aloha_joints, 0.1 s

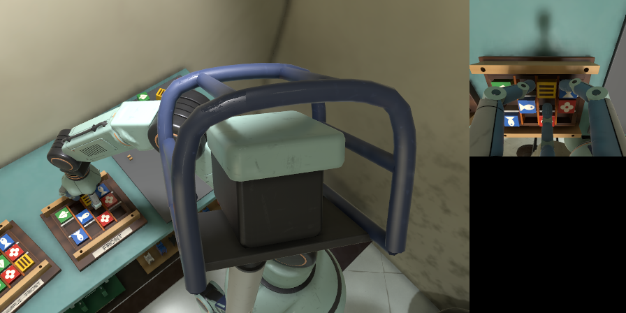R joints -33 35 95 -7 43 155, 442 290 63, 2 0 -100, -47 -89 -1, 45, tips 0 -31 146, 27 14 146, -26 14 146. Torso joints 285. Base. Camera -106 386 1132, 32 -41 -85, -64 -76 12
[-0.571, 0.616, 1.655, -0.119, 0.749, 2.709, 0.31, 0.000, -0.031, 0.146, 0.027, 0.014, 0.146, -0.026, 0.014, 0.146, 0.285, 0.000, 0.000, 0.000]

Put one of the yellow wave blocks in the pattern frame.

[-0.551, 0.565, 1.687, -0.112, 0.764, 2.656, 0.33, 0.000, -0.032, 0.146, 0.028, 0.015, 0.146, -0.028, 0.016, 0.146, 0.285, 0.000, 0.000, 0.000]
